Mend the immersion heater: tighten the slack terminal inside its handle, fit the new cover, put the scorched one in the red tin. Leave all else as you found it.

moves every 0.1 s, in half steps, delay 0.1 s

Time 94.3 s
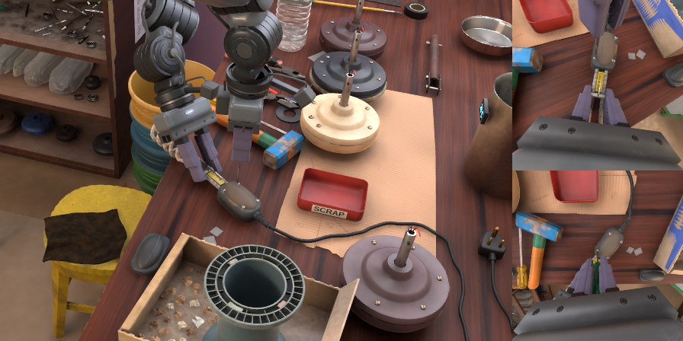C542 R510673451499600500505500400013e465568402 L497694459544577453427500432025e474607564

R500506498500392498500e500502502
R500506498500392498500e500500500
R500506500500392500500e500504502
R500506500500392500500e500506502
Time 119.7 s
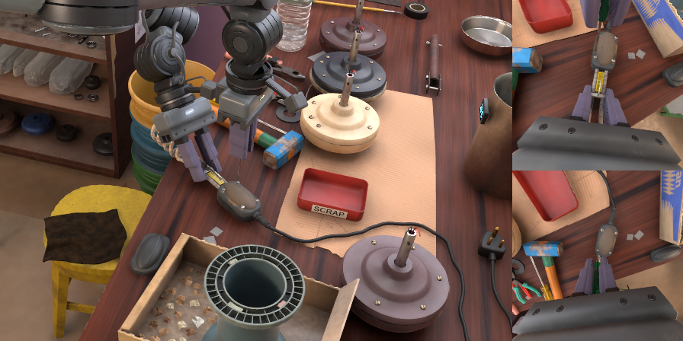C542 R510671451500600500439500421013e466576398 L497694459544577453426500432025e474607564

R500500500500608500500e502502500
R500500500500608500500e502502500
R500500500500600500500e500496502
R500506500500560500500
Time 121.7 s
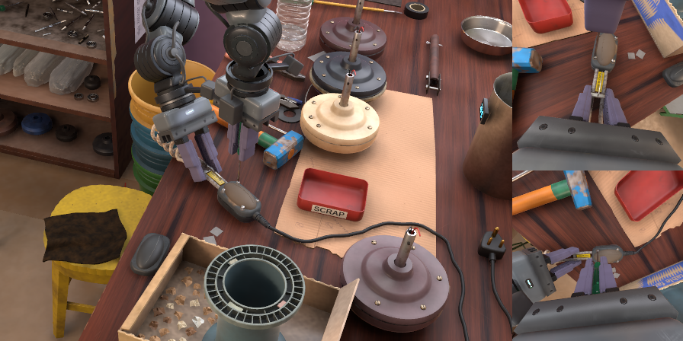C542 R510672451500600500587500451013e465567402 L497694459544577453426500432025e474607564

R500506498500390500500e500504502
R500506498500390498500e500502502
R500506498500398498500e500502502
R502506498500436498500
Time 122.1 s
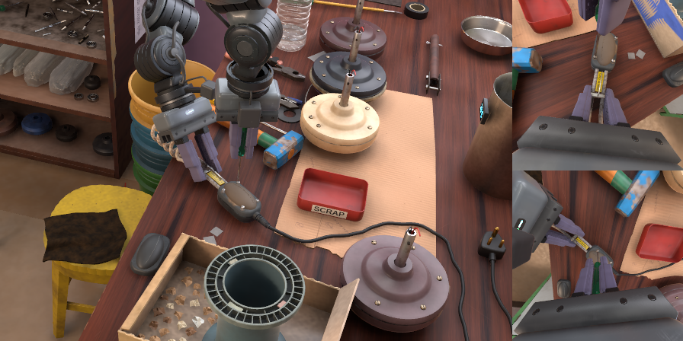C542 R510672451500600500595500530013e465567402 L497694459544577453426500432025e474607564

R502506498500476500500
hold
hold
R500498498
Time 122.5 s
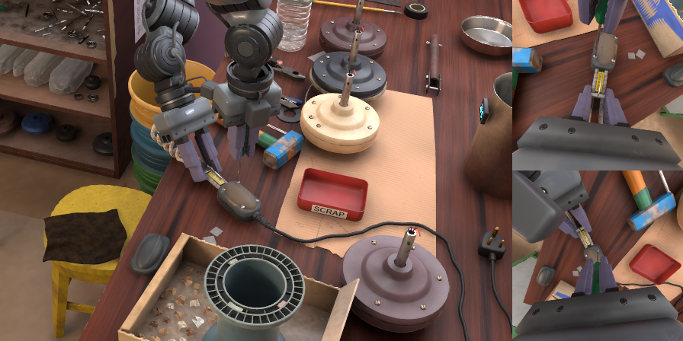C542 R510672451499600501588500548013e465567403 L497694459544577453426500432025e474607564

R500492498498506498500
R500490500500546498500
R500490502500586500500
R502494500500604500500
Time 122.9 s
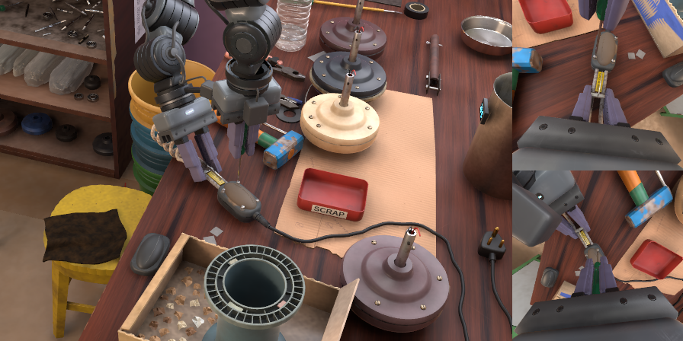C542 R510671451500600500597500525013e465568401 L497694459544577453426500432025e474607564

R502496498500608500500
R503496496500608500500
R505496493500606500500
R509498491500606500500e501514492
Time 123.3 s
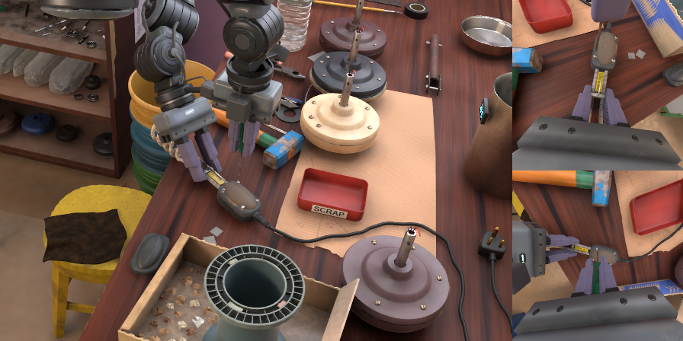C542 R510670450500600500584500446013e466574398 L497694459544577453426500432025e474607564

R511500491500608500500e500504498
R511500491500608500500e498498500
R511500489500608500500e500496498
R512500486500606500500e499502496
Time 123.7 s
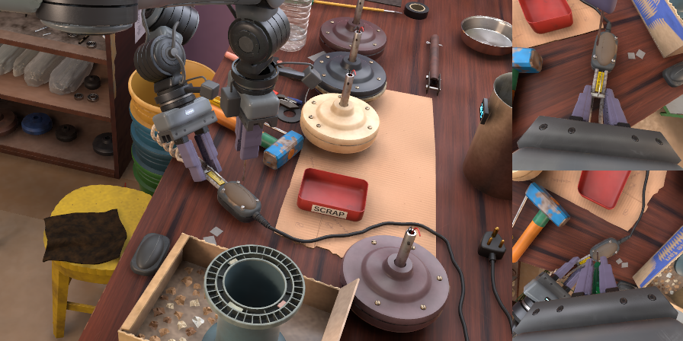C542 R512670448500600500516500401013e466575397 L497694459544577453426500432025e474607564

R512500486500606500500e499504496
R512500486500608500500e500500498
R512500486500608500500e502504498
R513500488500608500500e500504498
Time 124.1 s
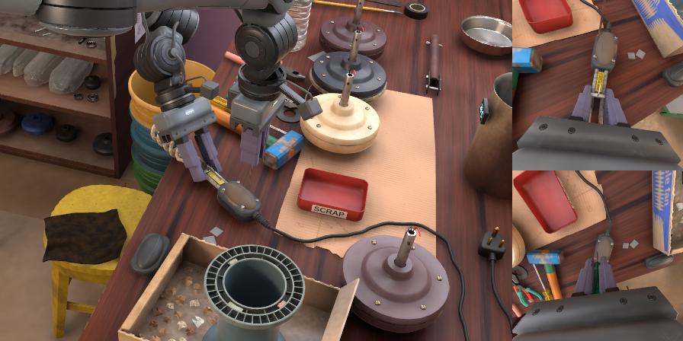C542 R515669445500600500438500421013e466575396 L497694459544576453426500432025e473606564

R511502489500608500500e500502498
R509498489500608500500e502502498
R509498491500608500500e500504498
R507506493500608500500e500506500
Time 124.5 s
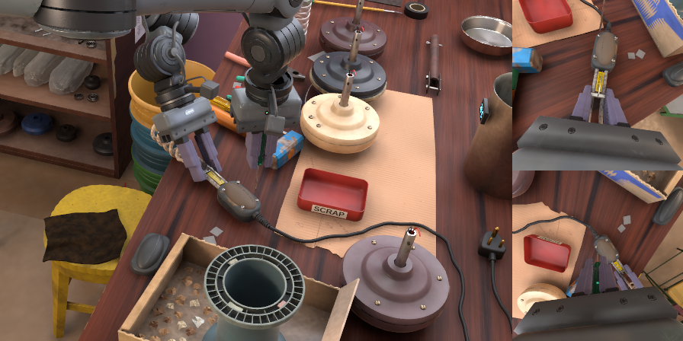C542 R517669443500600500400500493013e466576396 L497694459544577453426500432025e474607564

R503506496500608500500e498508500
R504506497500608500500e501504504
R502510500500608500500e499506504
R500508500500606500500e503504504
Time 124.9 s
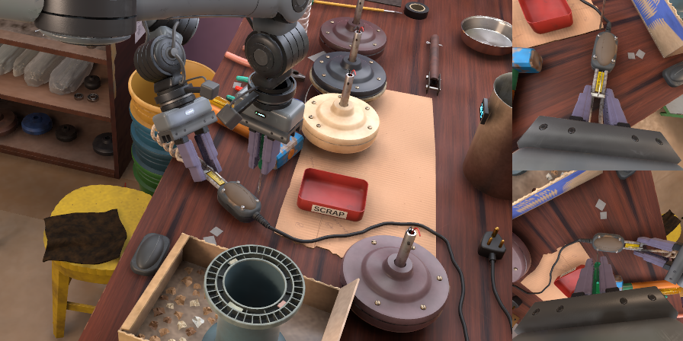C542 R518671442500600500427500569013e466578396 L497694459544576453426500432025e474607564

R500506500500600500500e498504502
R502504500500562500500
hold
R500500500502502500500
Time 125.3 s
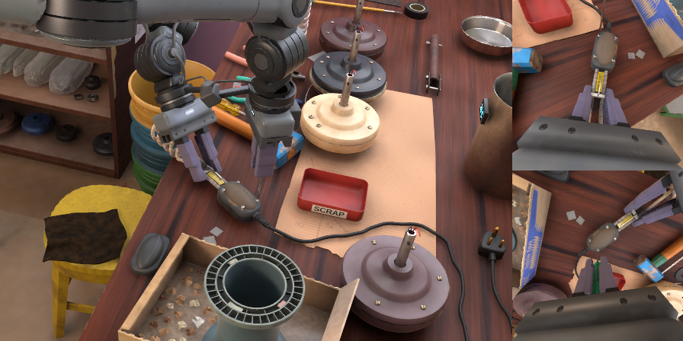C542 R518672442500600500477500597013e466579397 L497694459544576453426500432025e474607564

hold
R500500500500500500500
hold
hold
